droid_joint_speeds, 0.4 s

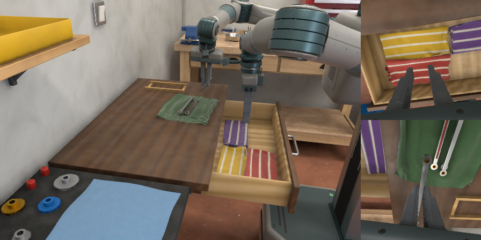R joints 101 12 -99 90 -86 99 -9, 612 -54 897, 3 -29 -96, 100 -8 5, 9. L joints 115 49 -116 135 99 -76 81, 427 231 881, -3 2 -100, -1 -100 -2, 30. Torso joints 594. Base. Camera 461 1190 1333, 19 -88 -45, -98 -21 1

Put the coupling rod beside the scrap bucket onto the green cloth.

[-0.04, -0.34, 0.01, -0.47, 0.01, 0.04, -0.08, 0.96, 0.00, 0.00, 0.00, 0.00, 0.00, 0.00, 0.00, 0.76, 0.000, 0.000, 0.000, 0.000]
